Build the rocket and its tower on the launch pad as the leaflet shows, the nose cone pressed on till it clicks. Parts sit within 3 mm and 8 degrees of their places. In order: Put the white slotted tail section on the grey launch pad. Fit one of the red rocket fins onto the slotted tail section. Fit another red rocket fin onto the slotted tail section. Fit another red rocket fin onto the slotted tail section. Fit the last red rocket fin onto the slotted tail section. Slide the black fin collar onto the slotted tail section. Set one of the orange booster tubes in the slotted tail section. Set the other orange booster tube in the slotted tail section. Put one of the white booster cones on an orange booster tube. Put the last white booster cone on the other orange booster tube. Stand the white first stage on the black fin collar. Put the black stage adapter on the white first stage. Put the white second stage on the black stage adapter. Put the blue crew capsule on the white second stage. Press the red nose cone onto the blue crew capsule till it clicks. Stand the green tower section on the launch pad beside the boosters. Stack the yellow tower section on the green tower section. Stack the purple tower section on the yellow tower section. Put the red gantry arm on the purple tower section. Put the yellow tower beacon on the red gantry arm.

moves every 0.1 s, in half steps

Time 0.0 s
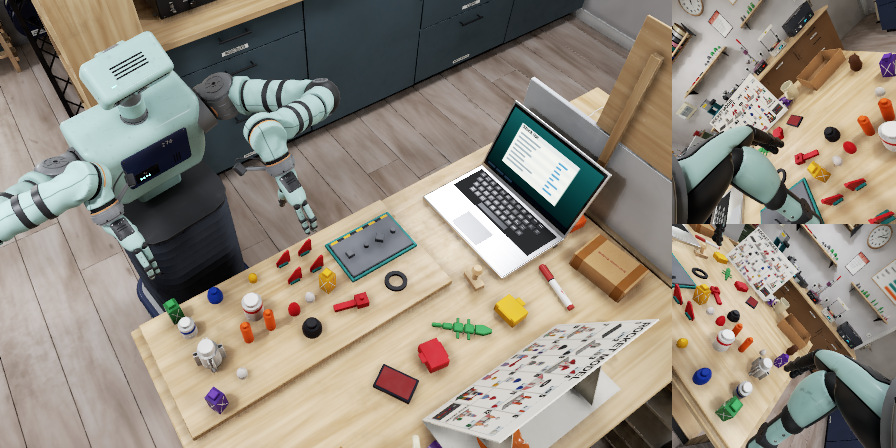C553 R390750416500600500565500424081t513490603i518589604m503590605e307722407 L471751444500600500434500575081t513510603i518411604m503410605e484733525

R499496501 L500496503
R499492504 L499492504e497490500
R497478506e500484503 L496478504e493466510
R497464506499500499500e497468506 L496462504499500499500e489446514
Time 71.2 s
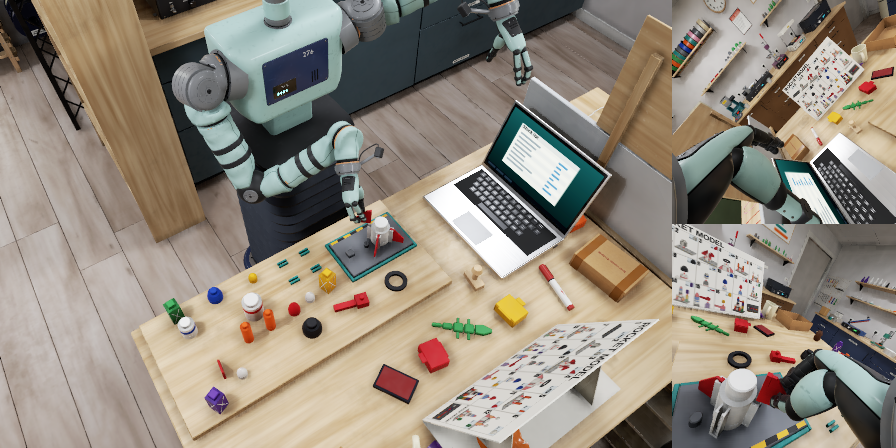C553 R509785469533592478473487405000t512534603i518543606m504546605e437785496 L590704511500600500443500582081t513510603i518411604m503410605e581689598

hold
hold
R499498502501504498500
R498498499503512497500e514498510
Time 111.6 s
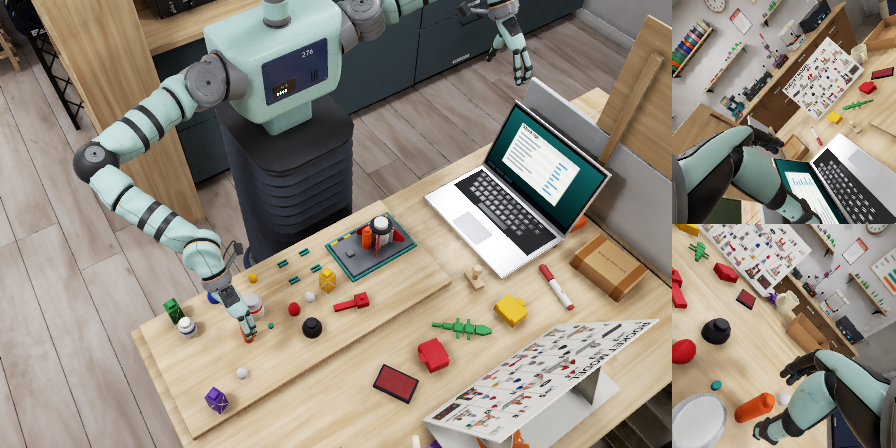C553 R441787395503600496556496417056t513505605i518573606m503572606e368715452 L590703511500600500443500582081t513510603i518411604m503410605e581689599

R499530502t500510500i500491500m500488500
R499528504t500510500i500490500m500488500
R499518502t500509500i500489500m500487500
R499510502t500510499i500487499m500488499
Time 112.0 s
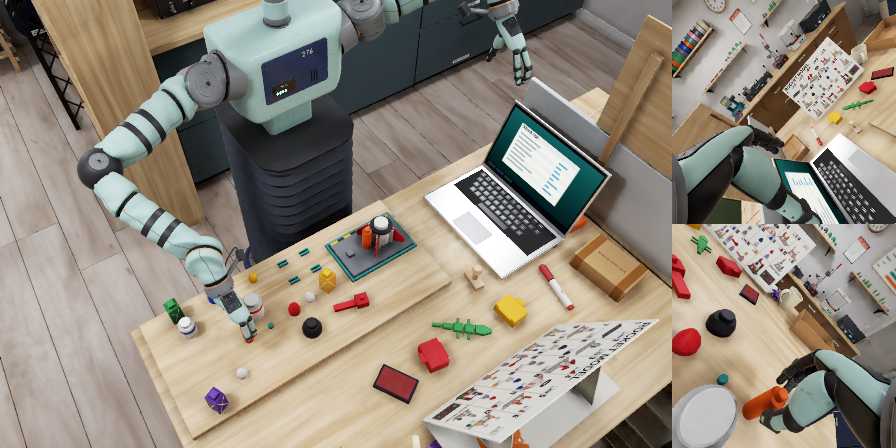C553 R441792395503600496556496417031t513516605i518561606m503558606e369718452 L589704511500600500443500582081t513510603i518411604m503410605e581688599

Rt500511499i500493499m500494499
Rt500510500i500493500m500495500
Rt500503500i500495500m500498500
Rt500501499i499497499m500498499
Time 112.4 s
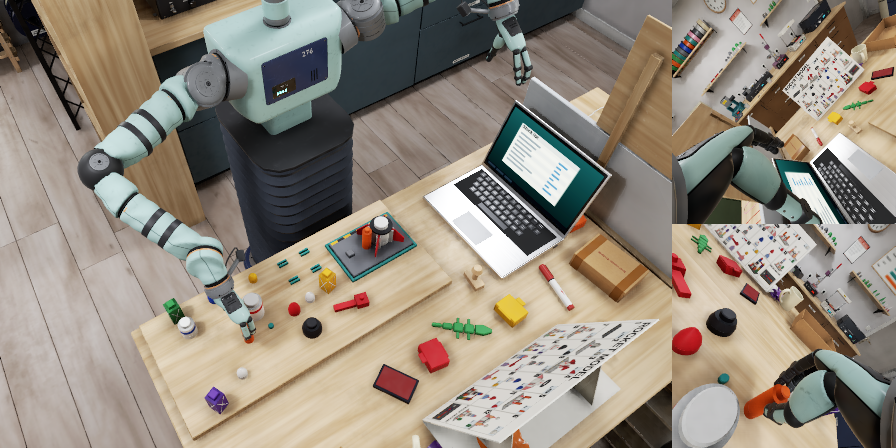C553 R441793396503600496556496417019t513522605i518555606m503553606e369719452 L589703511500600500443500582081t513510603i518411604m503410605e581688599

R499488502t500506497i499494497m500497498
R499474502t501513496i499493497m500496498
R511452512m500497499
R531426528i500492498m500496499
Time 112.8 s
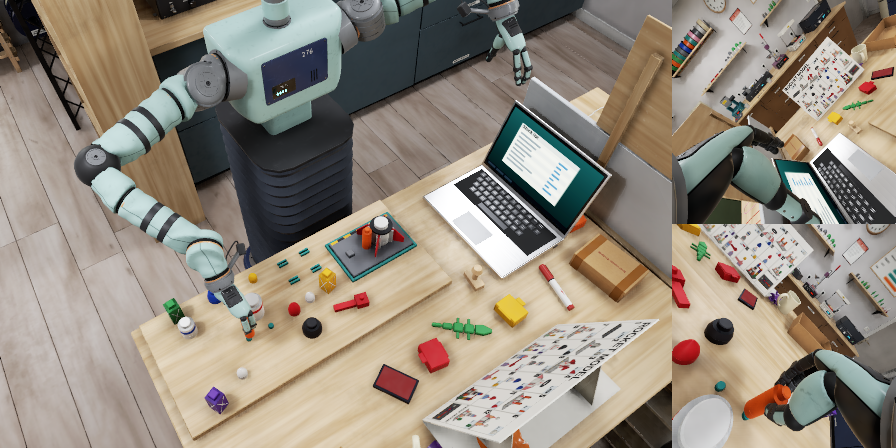C553 R443785397503600496556495417018t513523604i517554605m503552605e368716452 L589704511500600500443500582081t513510603i518411604m503410605e581688599

R549412544500498500500t501512497
R564412557502496501500
R576414567502494501500
R583420571500492500500
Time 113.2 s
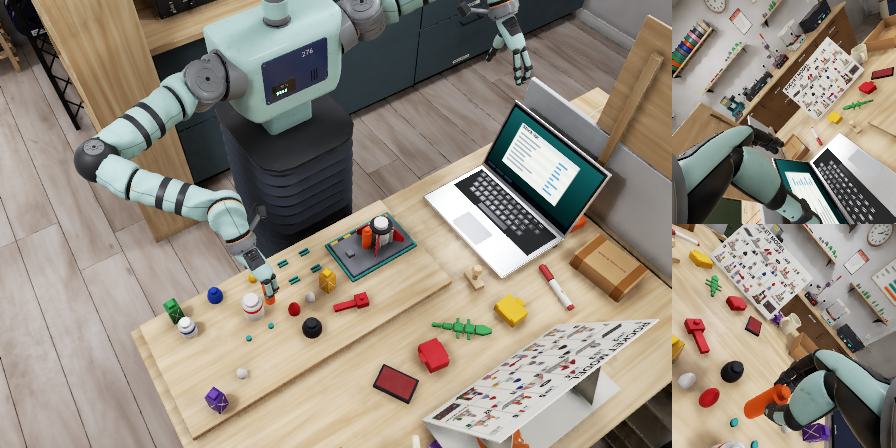C553 R457767410502600496559496419017t513523604i518554605m503551605e371710450 L589703511500600500443500582081t513510603i518411604m503410605e581688599

R585426572500492500500
R586432574502494501500
R588438576502494501500
R590444577500492500500e584488463
